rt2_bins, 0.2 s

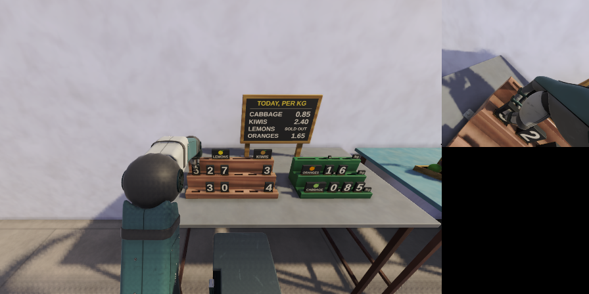R 66 -634 132, -1 -11 -99, 0 -99 11, 7, tips 15 34 124, 23 56 125, 6 55 126. Base. Head -90 28. Camera -60 82 630, 0 -88 -47, -100 0 0

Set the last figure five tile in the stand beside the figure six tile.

0 128 128 132 128 128 128 255 128 128 128 128 128 128 128 128 128 128 128 128 128 128
